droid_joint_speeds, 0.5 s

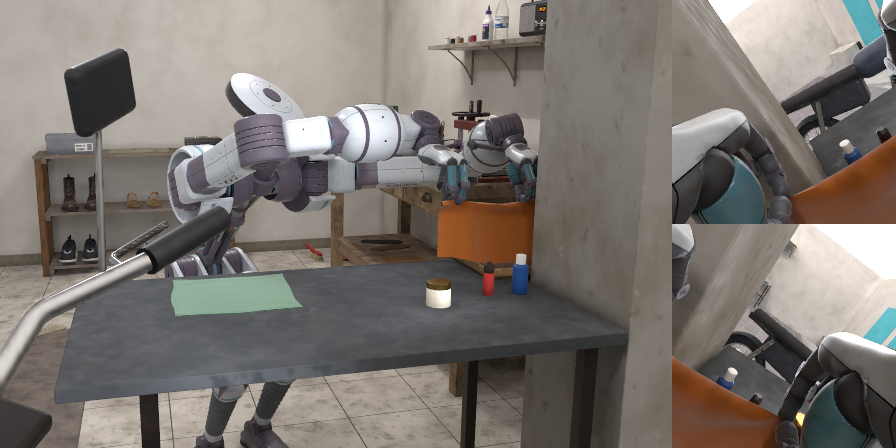R joints 152 10 -92 95 -128 106 -81, 832 119 992, 34 -16 -93, 85 -37 37, 0, tips 24 46 134, 29 64 135, 8 56 78. L joints 132 60 -70 96 79 -53 15, 914 293 990, 34 -15 -93, -85 37 -38, 0, tips 24 -47 133, 29 -63 135, 9 -56 79. Torso joints 177. Base. Camera 1997 -1156 1297, -77 60 -20, 62 79 0

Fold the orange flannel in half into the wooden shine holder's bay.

[-0.02, -0.52, -0.13, -0.68, -0.20, -0.17, -0.08, 1.00, 0.000, 0.000, 0.000, 0.000, 0.000, 0.000, 0.000, 0.000, 0.000, -0.11, 0.05, 0.09, -0.47, 0.44, 0.28, -0.72, 1.00, 0.000, 0.000, 0.000, 0.000, 0.000, 0.000, 0.000, 0.000, 0.000, -0.001, 0.000, 0.000, 0.000]
